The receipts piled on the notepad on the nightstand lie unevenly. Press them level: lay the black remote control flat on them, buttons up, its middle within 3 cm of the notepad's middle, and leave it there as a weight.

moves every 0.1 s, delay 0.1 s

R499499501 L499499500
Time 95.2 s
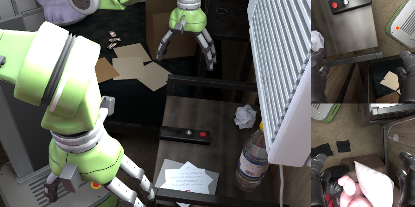C544 R480611316507600504597495475126t518426647i518574647m482574647r482426647e419566364 L523630434504599490408507538126t518574647i518426647m482426647r482574647e454598466

R501501508500497499500t500506500i500494500m500494500r500506500
R506503519499493498500t500512500i500489500m500489500r500511500
R511506532498487497500t500511500i500489500m500489500r500511500
R514508541497482495500t500509499i500490499m500490499r500511499
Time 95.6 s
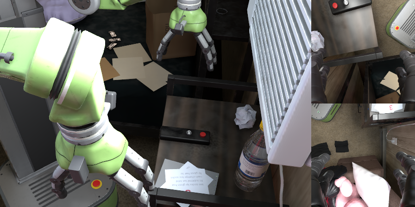C544 R482612321508600503598492483115t518435647i518565647m482565647r482435647e419568366 L523630434504599491408507538126t518574647i518426647m482426647r482574647e454598466

R514511545496478493500t500506500i500489500m500489500r500511500
R514513546495475491500t500505500i500489500m500489500r500511500
R513515545494474490500t500506500i500489500m500489500r500510500
R512516543493473490500t500507500i500496500m500496500r500504500
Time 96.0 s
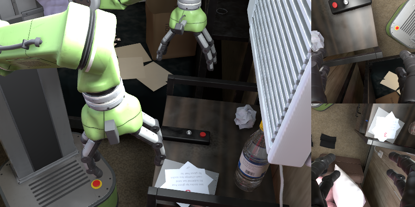C544 R489618341519598500597481518094t518443647i518553647m482553647r482448647e416579378 L523630434504599490408507538126t518574647i518426647m482426647r482574647e454598466

R511517541491473490500t500508500i500496500m500496500r500504500
R511517540490474489500t500500501i500493500m500493500r500507500
R511518540489474489500t500513500i500473497m500473497r500527497
R511519540488475489500t500501500i500499500m500499500r500501500e479523523
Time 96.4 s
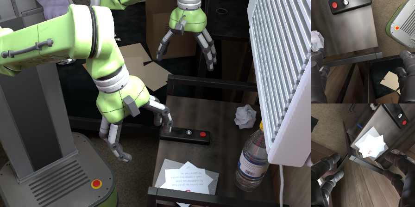C544 R496625359534594497578474557080t518449647i518545647m482545647r482455647e409592389 L523630434504599490408507538126t518574647i518426647m482426647r482574647e454598466

R511520540487475488500t500507499i500496500m500496500r500504500
R512521540485476488500t500497500i500514501m500514501r500486501
R513524539484477489500t500499500
R515525539484479489500
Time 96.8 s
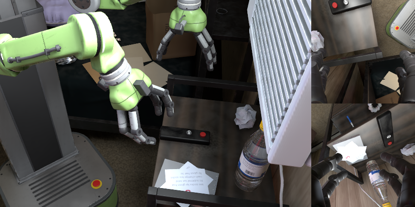C544 R502634376551586493546480586071t518455647i518542647m482542647r482458647e400602399 L523630434504599490408507538126t518574647i518426647m482426647r482574647e454598466

R516526538485481489500
R517527535486484491500
R517525529489489493500
R516521523494494495500
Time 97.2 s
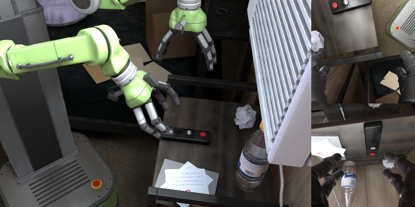C544 R511647393565576490518498598077t518454647i518547647m482547647r482453647e395611407 L523630434504599490408507538126t518574647i518426647m482426647r482574647e455598466

R513518516497497498500
R511513510
R507508505
hold
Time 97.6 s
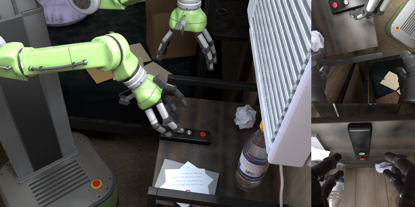C544 R516653398566574489515500599077t518454647i518547647m482547647r482453647e398612408 L523630434504599490408507538126t518574647i518426647m482426647r482574647e455598466

hold
hold
hold
hold
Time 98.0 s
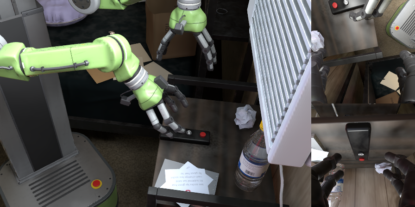C544 R517653398566574489516500599077t518454647i518547647m482547647r482453647e398612408 L523630434504599490408507538126t518574647i518426647m482426647r482574647e454598466

R498499500
hold
hold
R500499499
R509502497t500506500i500494500m500494500r500506500
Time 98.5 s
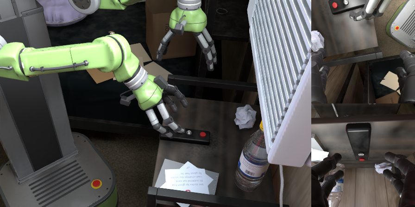C544 R517653398566574489516500599077t518454647i518547647m482547647r482453647e398612408 L523630434504599490408507538126t518574647i518426647m482426647r482574647e455598466

R518506494501499499500t500511500i500489500m500489500r500511500
R519514494t500511500i500489500m500489500r500511500
R514520495t500511500i500488500m500488500r500512500
R507519498t500512500i500488500m500488500r500512500
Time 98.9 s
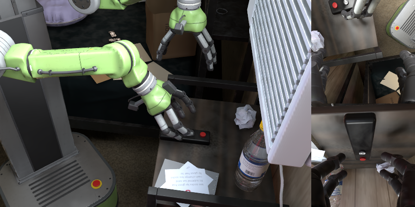C544 R524658396566574491515499599057t518464647i518537647m482537647r482463647e406610407 L523630434504599490408507538126t518574647i518426647m482426647r482574647e455598466

R501514500t500513500i500488500m500488500r500512500
R498507500t500513500i500487500m500487500r500513500
Rt500507498i500490498m500491498r500509498
Rt500520491i500469488m500475489r500525489
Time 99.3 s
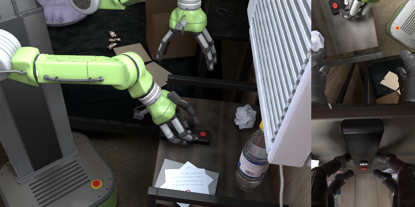C544 R525663395567574491515499599040t518474648i518530648m482523647r482477647e406611407 L523630434504599490408507538126t518574647i518426647m482426647r482574647e454598466

Rt500533483i500453474m500462477r500538477
Rt500537480i500449469m500463475r500537475
R499500500t500540480i500447468m500473483r500527483
Rt500539480m500474485r500526485
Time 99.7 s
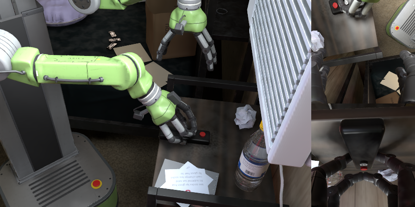C544 R525663395567574491515499599037t518475646i518528647m482505638r482495638e407611407 L523630434504599490408507538126t518574647i518426647m482426647r482574647e455598466

R499499501
R499493501m500474483r500526483
R498486500
R497477500
R495474501
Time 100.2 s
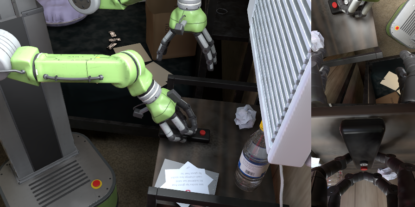C544 R525660395567574491515499599037t518475646i518528647m482505640r482495640e406610407 L523630434504599490408507538126t518574647i518426647m482426647r482574647e454598466

R494476501
R494481501
R495489500
hold
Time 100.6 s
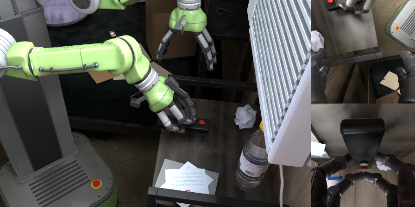C544 R523651396567574491515499599037t518475646i518528647m482505640r482495640e404609407 L523630434504599490408507538126t518574647i518426647m482426647r482574647e454598466

hold
hold
R499498488499503500500
R500496474499507500500
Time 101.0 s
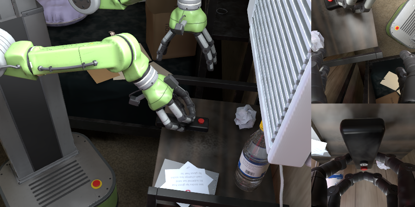C544 R523650395567574490515499599037t518475646i518528647m482505640r482495640e404609407 L523630434504599490408507538126t518574647i518426647m482426647r482574647e454598466

R501495462500511500500
R502495455500515500500
R501498453500516500500
R501502456499515500500
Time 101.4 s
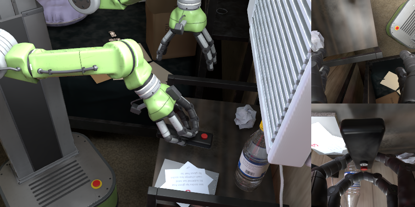C544 R523649380564574480530500595037t518475646i518528647m482505640r482495640e407608404 L523630434504599490408507538126t518574647i518426647m482426647r482574647e454598466

R500508463499512500500
R500514472500508500500 L498499501
R499518483500504500500
R499518491
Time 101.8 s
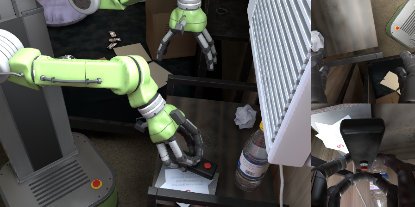C544 R524653363559574469546500589037t518475646i518528647m482505640r482495640e411607400 L523630434504599490408507538126t518574647i518426647m482426647r482574647e454598466

R498515497
R498511500
hold
R499501501
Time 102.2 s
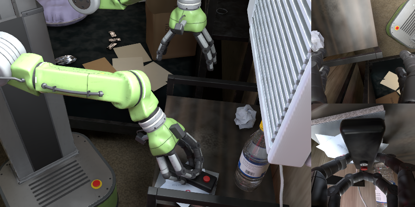C544 R524660360559574468547500588037t518475646i518528647m482505640r482495640e412608399 L523630434504599490408507538126t518574647i518426647m482426647r482574647e454598466

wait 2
R498502500t500530487i499457479m500479487r500521487
Rt500511497i500484496m500492496r500508496
Rt500499500i500500501m500500501r500500501
Rt500499500i500501500m500501500r500499500
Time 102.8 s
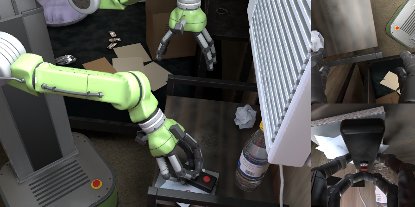C544 R524660361559574468547500588038t518474646i518529647m482505640r482495640e412608399 L523630434504599490408507538126t518574647i518426647m482426647r482574647e454598466

Rt500498500i500501500m500501500r500499500
Ri500501499m500501499r500499499
R499500500t500495500i500505500m500508501r500492501
R499498500t500488500i500511500m500522504r500478504
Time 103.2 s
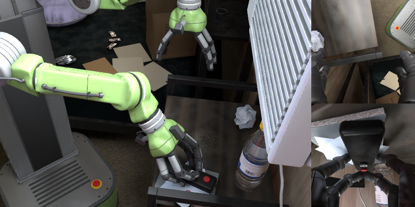C544 R524660361559574468547500588043t518472647i518530647m482508641r482492641e412608399 L523630434504599490408507538126t518574647i518426647m482426647r482574647e454598466

R498491501t500486500i500517500m500528505r500472505
R496481502t500492500m500523504r500477504
R491472505t500499500i500504500m500514502r500486502
R485466507i500497500m500507501r500493501
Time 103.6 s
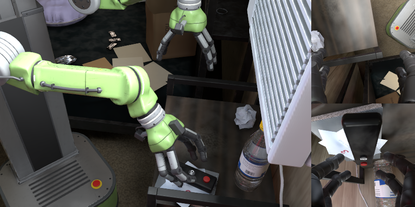C544 R522653362559574468547500588070t518459647i518546647m482536646r482464646e410608400 L523630434504599490408507538126t518574647i518426647m482426647r482574647e454598466

R478465511i500494500
R473468514
R470472515m500501500r500499500
R470476515
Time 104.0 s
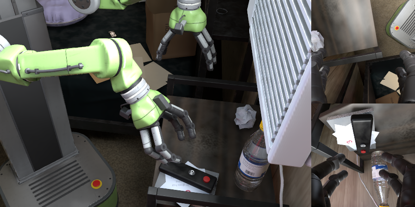C544 R513641366559574468547500588064t518461647i518540647m482539647r482461647e403609402 L523630434504599490408507538126t518574647i518426647m482426647r482574647e454598466

R474482513r500499500
R479487510
R488493506
hold
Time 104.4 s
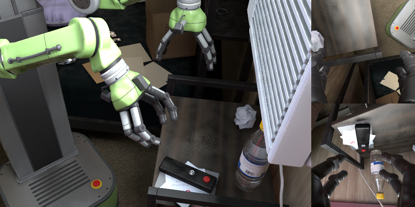C544 R503634372559574468547500588063t518461647i518540647m482539647r482461647e394610405 L523630434504599490408507538126t518574647i518426647m482426647r482574647e454598466

R499500500
hold
hold
hold
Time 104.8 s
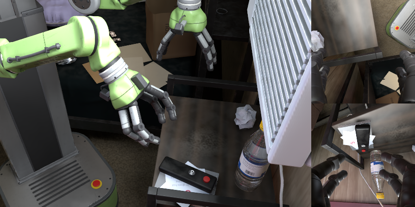C544 R503634372559574468547500588063t518461647i518540647m482539647r482461647e393610405 L523630434504599490408507538126t518574647i518426647m482426647r482574647e454598466

hold
hold
hold
hold
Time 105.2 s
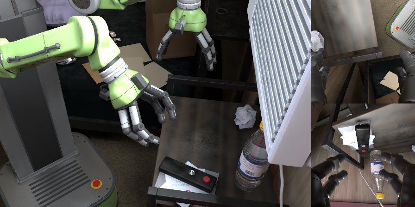C544 R503634372559574468547500588063t518461647i518540647m482539647r482461647e393610405 L523630434504599490408507538126t518574647i518426647m482426647r482574647e454598466

hold
hold
hold
hold
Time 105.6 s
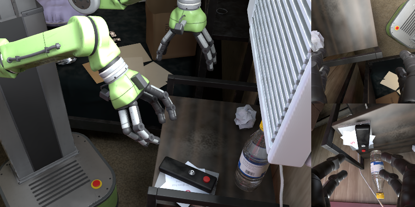C544 R503634372559574468547500588063t518461647i518540647m482539647r482461647e393610405 L523630434504599490408507538126t518574647i518426647m482426647r482574647e454598466

done
